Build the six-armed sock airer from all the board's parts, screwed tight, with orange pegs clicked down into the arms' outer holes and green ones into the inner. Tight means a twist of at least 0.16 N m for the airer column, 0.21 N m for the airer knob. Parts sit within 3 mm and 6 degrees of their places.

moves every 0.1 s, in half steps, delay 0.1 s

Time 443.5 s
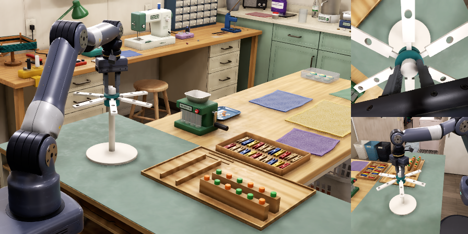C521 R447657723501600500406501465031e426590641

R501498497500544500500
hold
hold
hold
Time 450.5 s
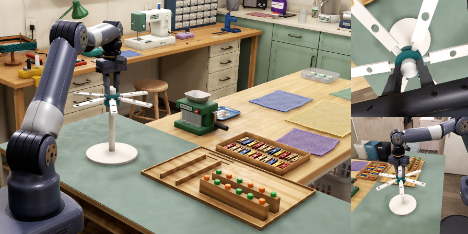C521 R447658723500600501415501448031e426589641

R502498495498596501500
R502498495498576501500
R500498496498544501500
hold
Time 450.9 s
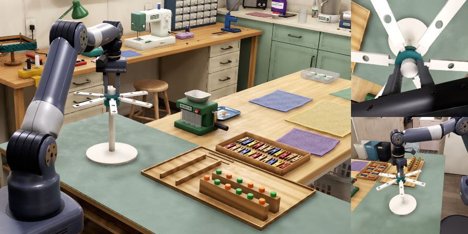C521 R448658723501600501400501499031e426589641

hold
hold
R502498495500500500510
R502498495500500500509
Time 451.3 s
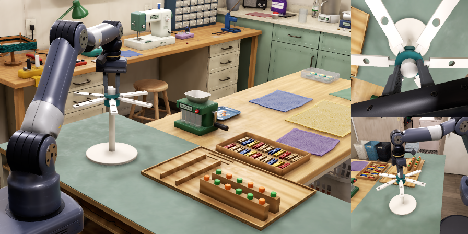C521 R448658723501600500400501502032e426589641

hold
R499498498
R499498498498484501500
R501498497500456500500
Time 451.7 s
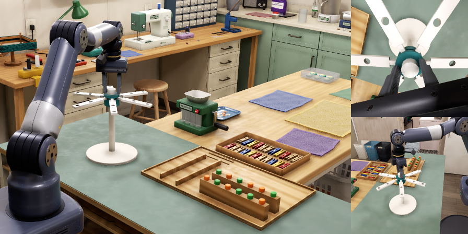C521 R448658723501600500400501500040e426589641

R501498497500426500500
R500496496500400500500
R498498496501386502500
R501498497501382502500
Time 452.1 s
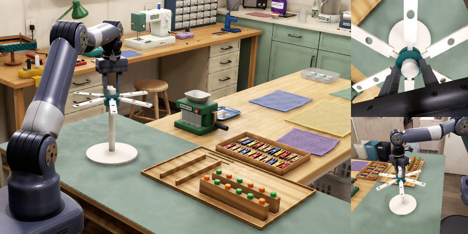C521 R447658723500600500425500434040e426590642

R501498497500384500500
R501498497500384500500
R501498497500384500500
R501498497501384502500
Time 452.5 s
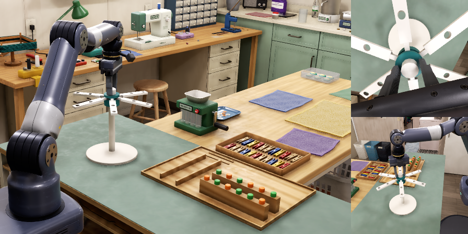C521 R448658723501600500490500400040e426590642

R500498496501382502500
R500498496500382500500
R501498497502380499500
R499498498500380500500
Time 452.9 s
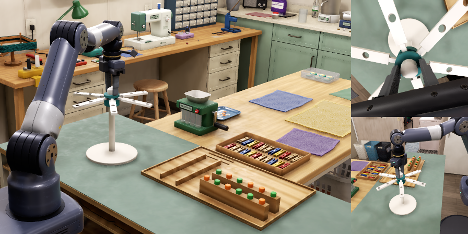C521 R448658723501600500571499430040e426590642

R500498496500384500500
R500498496500384500500
R501498497500384500500
R501498497500382500500
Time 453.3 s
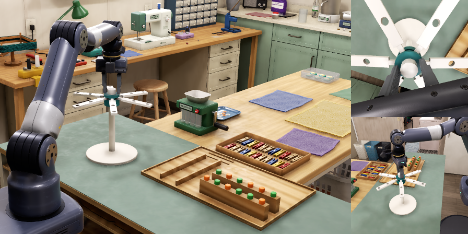C521 R448657723501600500598499520040e426590642

R501498497501382502500
R500498496501382502500
R500498496500382500500
R499498498502382499500
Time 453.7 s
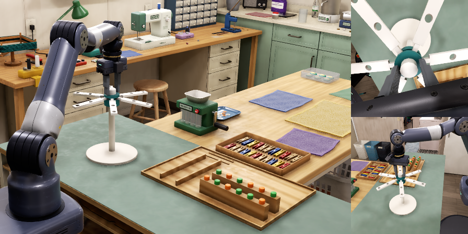C521 R448658723500600500556500583040e426590642

R499498498502384499500
R501498497500382500500
R500498496500380500500
R501498497500382500500
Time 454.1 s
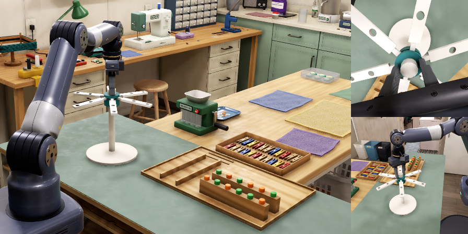C521 R448658723500600500472500596040e426590642

R501498497500394500500
R501498497500414500500
R500498496500440500460
R500498496501472502500
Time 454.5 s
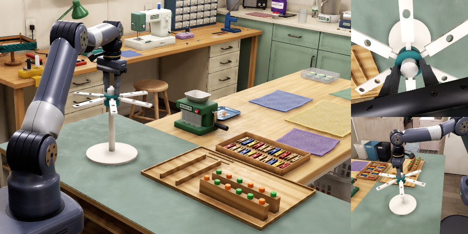C521 R448658723501600500416501554040e426590642

hold
R501498497502500499500
hold
hold
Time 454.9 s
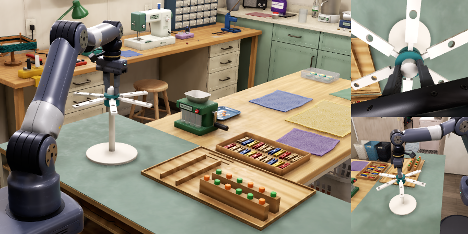C521 R448658723501600500412501548031e426590641

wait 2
R501498497500530500500
R501498497500562500500
R501498497500588500500
R501498497500606500500
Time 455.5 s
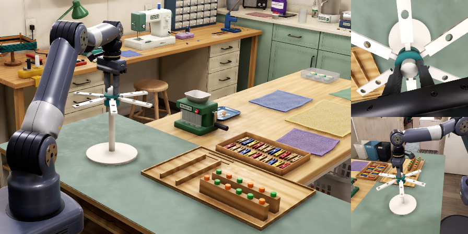C521 R447658723501600500425501566031e426590642

R501498497500616500500
R501498497500618500500
R501498497500618500500
R501498497500616500500
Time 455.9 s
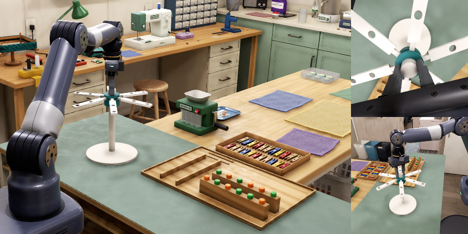C521 R448658723500600500499500600031e426590642

R501498497500618500500
R501498497500618500500
R501498497500618500500
R501498497500618500500
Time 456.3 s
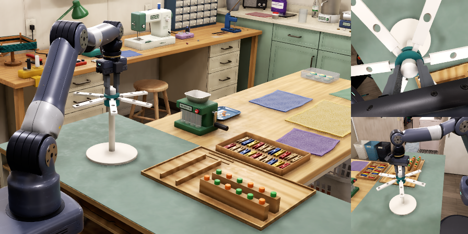C521 R447658723500600500583500556031e426590641

R501498497500616500500
R501498497500616500500
R501498497500618500500
R501498497500616500500
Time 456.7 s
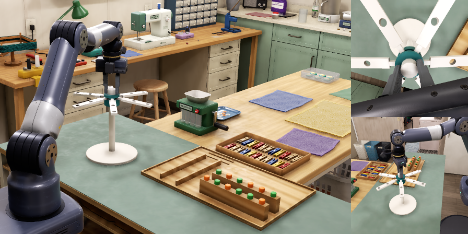C521 R447658723500600500598500482031e426589641

R501498497500616500500
R501498497500616500500
R501498497500618500500
R501498497498618501500
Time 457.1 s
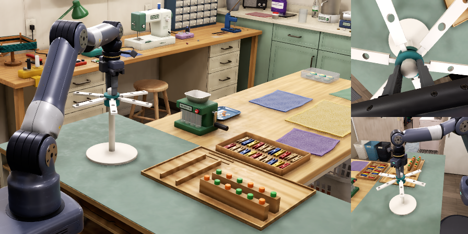C521 R447658723501600500550500413031e426589641

R501498497498620501500
R503498496500620500500
R503498496500618500500
R501498497500618500500
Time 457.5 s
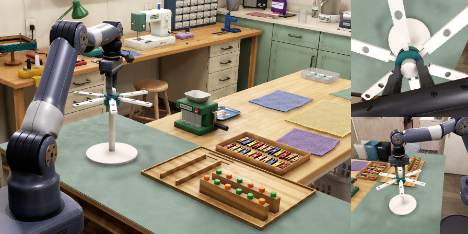C521 R447658723501600500465501406031e426589641

R501498497500618500500
R501498497500614500500
R501498497500596500500
R501498497500574500500
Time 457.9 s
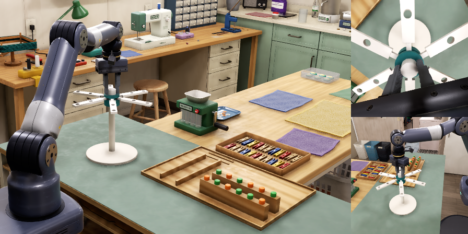C521 R447658723501600500406501467031e426590641

R501498497500544500500
R501498497500516500500
hold
hold
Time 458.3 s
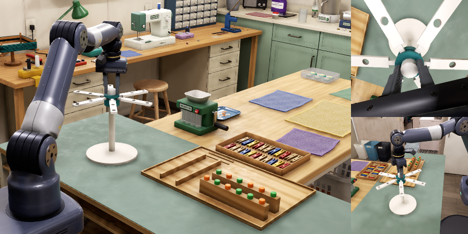C521 R447658723501600500400501502031e426590642

R501498497500500500510
hold
hold
R500498496
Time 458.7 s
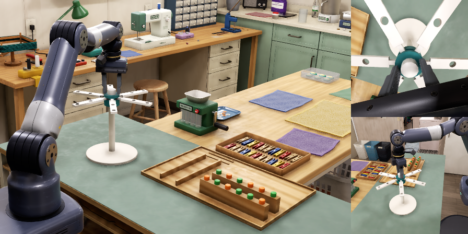C521 R448658723501600500400501502041e426590642

R500498496500484500500
R500498496500458500500
R501498497500428500500
R501498497501402502500
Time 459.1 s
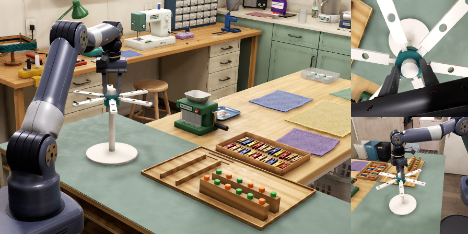C521 R448658723501600500402501481041e426590642

R501498497501388502500
R500498496500386500500
R500498496500384500500
R501498497500384500500
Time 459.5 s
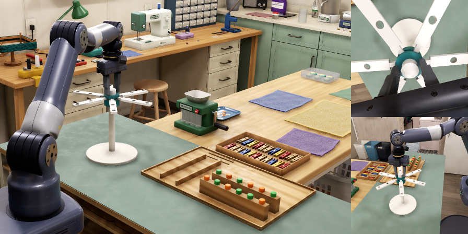C521 R448658723501600500447500415041e426590642

R501498497500384500500
R501498497500386500500
R500498496501384502500
R501498497501386502500
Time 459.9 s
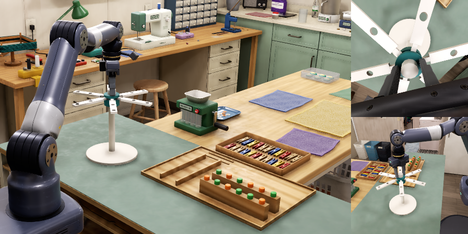C521 R448658723501600500530500405041e426590642

R501498497500382500500
R499498498500384500500
R498498496500394500500
R500498496500416500500
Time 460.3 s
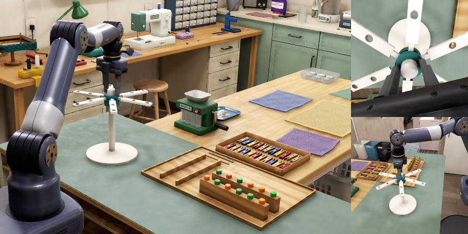C521 R448658723500600500592500461041e426590642

R501498497502442499460
R501498497500472500500
hold
hold
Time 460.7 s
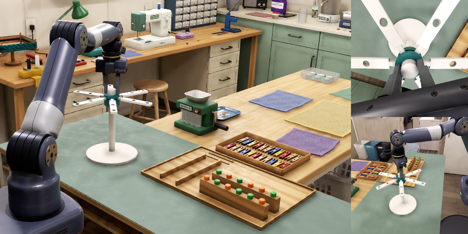C521 R447658723501600500600499496031e426590642

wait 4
R502498495
hold
hold
R502498495500526500500
R502498495500554500500
R502498495500578500500
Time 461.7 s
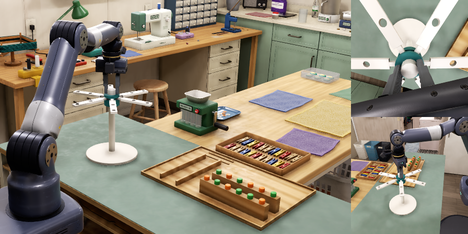C521 R448658723501600500599499483031e426590642

R502498495500594500500
R502498495500602500500
R502498495500600500500
R502498495500598500500
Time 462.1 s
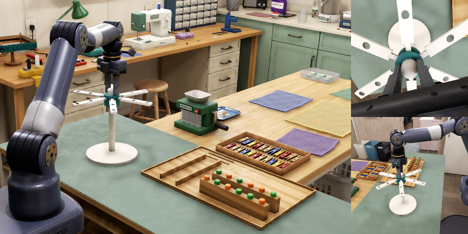C521 R448658723500600500566500425031e426590642

R502498495500592500500
R500498496500582500500
R500498496500572500500
R501498497499560498500
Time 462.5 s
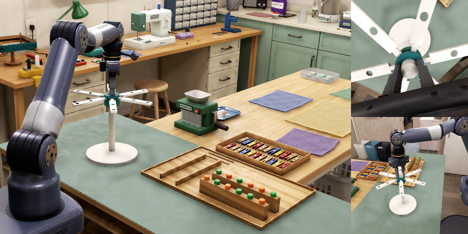C521 R448658723500600500515500401031e426590641

R501498497499550498500
R500498496500540500500
R500498496500532500500
R501498497500522500500
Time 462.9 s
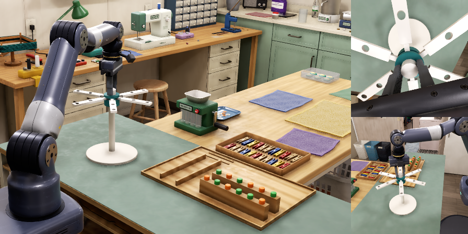C521 R448658723500600500477500403031e426590641

R501498497500516500500
hold
hold
hold
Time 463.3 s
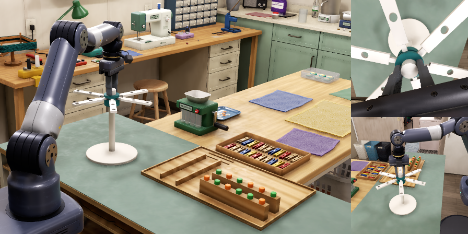C521 R448658723500600500465500406031e426590642

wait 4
R501498497500514500500
R501500497500526500500
R501502497500532500500
R501502497500532500500
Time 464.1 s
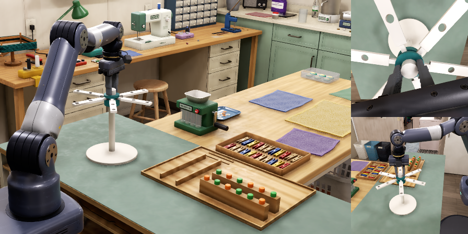C521 R448658723500600500454500411031e426590642

R501504497500532500500
R501504497500530500500
R501504497500522500500
hold
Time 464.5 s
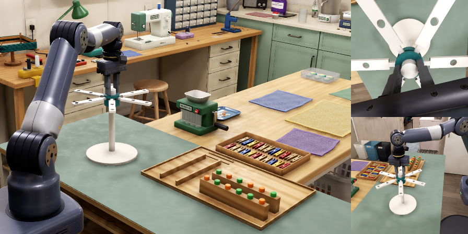C521 R448658723500600500438500422031e426590642

hold
R501500497
R501498497500502500511
hold
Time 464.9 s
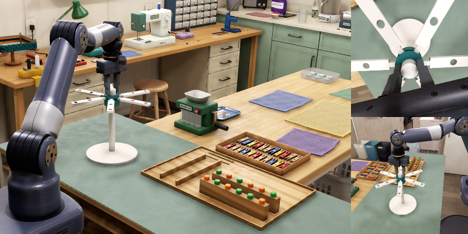C521 R448658723500600500435500424032e426590642

hold
hold
R499494498
R499478498
R505462496500498500488
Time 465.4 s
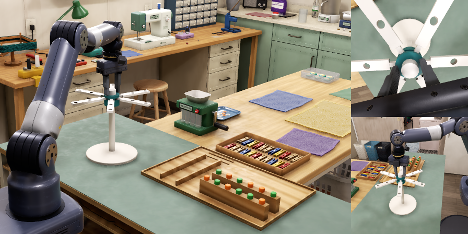C521 R448658723500600500434500425042e426590642

R521458484500494500500
R544466471500488500500
R573476453502482499500
R595486438502476499500
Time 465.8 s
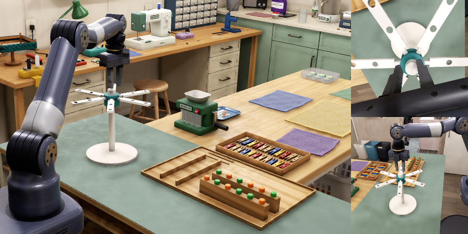C521 R454650719500600500439500421030e429587637

R605490431500472500500
R607494430500470500500
R607496430500472500500
R607496430500472500500
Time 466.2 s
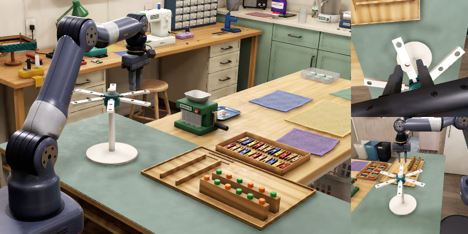C521 R474648707500600500455501411030e435584631

R605502431500470500500
R605510431500470500500
R603522432499470498500
R602532435499470498500
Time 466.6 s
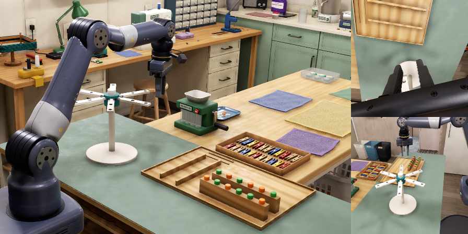C521 R496649692500600500475500403030e444585626

R596544437500470500500
R595552438500470500500
R591562440499470498500
R586570444499472498500
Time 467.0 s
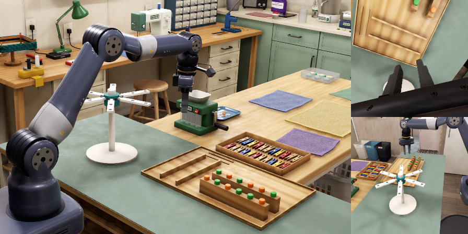C521 R518658678499600500497500400030e456589623

R581574447502472499500
R579576448502472499500
R581578447500472500500
R577576448499472498500
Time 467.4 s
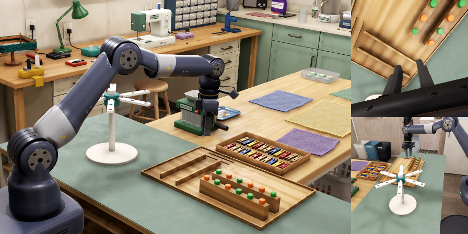C521 R536675666499600500519500402030e468598621

R567568455501476497500
R556558463501480497500
R538542473500486500500
R526534481500490500500
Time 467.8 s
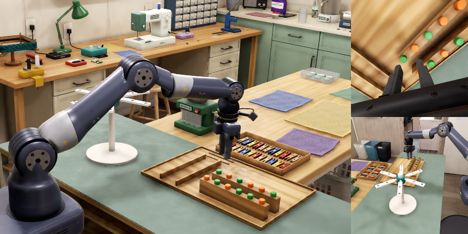C521 R552690657500600500536500407030e479610619

R513528490
R506524493
R501512497
hold
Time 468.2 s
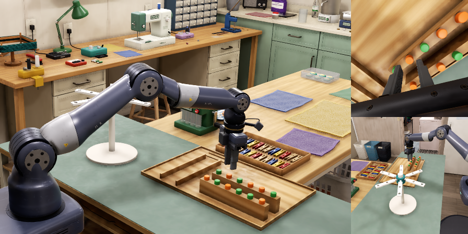C521 R556697654500600500541500409030e483616618

hold
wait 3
R497498499
R496498500
R496498500500498500500
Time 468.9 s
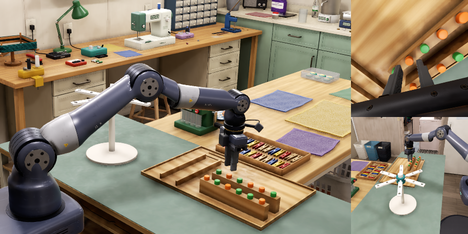C521 R556697654500600500540500409030e483615618

hold
hold
R499512498
R499524498
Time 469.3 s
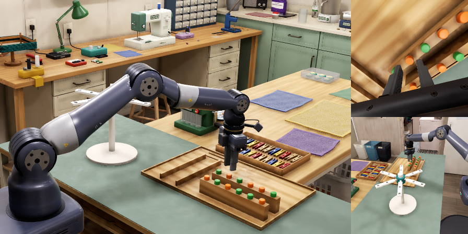C521 R555697654500600500541500409030e483615618

R497530499
R497530499
R497524499
R499518498
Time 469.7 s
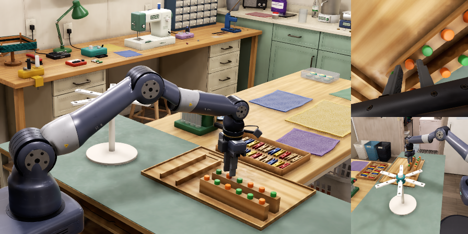C521 R555703654499600500541500409030e484618619

R499510498
hold
hold
R499498498500500500483
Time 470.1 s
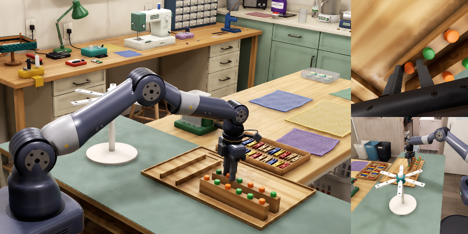C521 R555706654500600500541500409030e484619619

hold
hold
R497498499
hold
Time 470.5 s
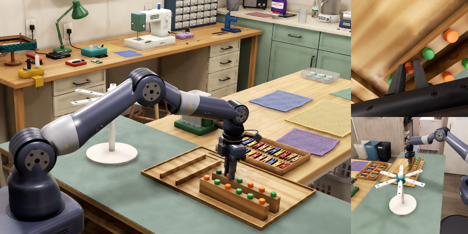C521 R555706654500600500541500409018e484619619

hold
hold
R499478498
R499454498
R497424499
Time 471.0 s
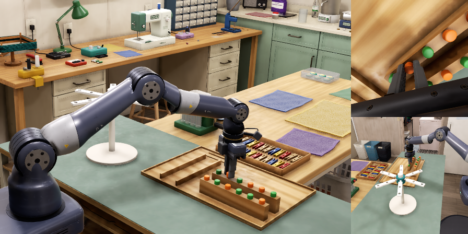C521 R555703654500600500541500409018e484618619

R490404502500498500500
R462402513500492500500
R429414522500484500500
R406424531500476500500
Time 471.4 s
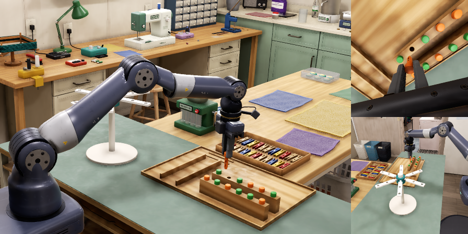C521 R550684656500600500545500411018e479609618

R394434534500474500500
R391438536500474500500
R389436536500472500500
R391438536499474503500
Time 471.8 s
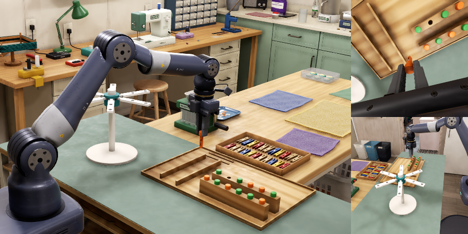C521 R528670664501600500561500421018e462591617

R389438536499474503500
R389438536501472502500
R389438536501472502500
R389440536500472500500
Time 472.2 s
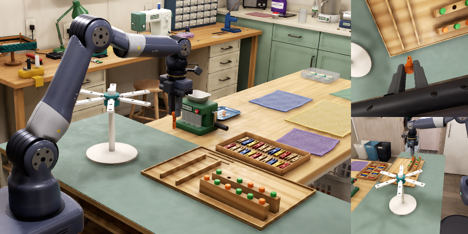C521 R504657672500600500576500435018e446581616

R389446536500474500500
R385454538501472502500
R385462538501472502500
R384470539501474502500
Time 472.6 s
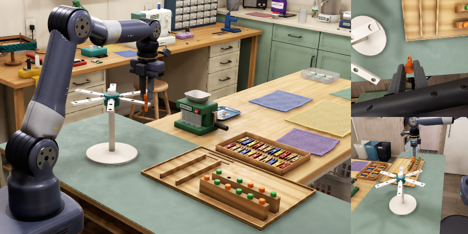C521 R479646681500600500588500453018e433575613

R381478538500474500500
R377486540500472500500
R377494540501472502500
R380498541501472502500
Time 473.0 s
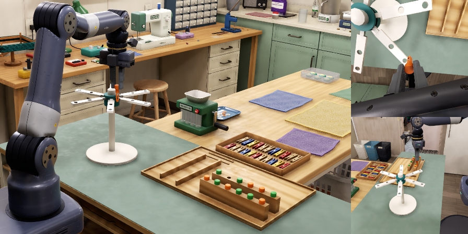C521 R453642690501600500596499472018e423572612

R382502540501474502500
R391504536501476502500
R404506531501478502490
R427506523501484502500
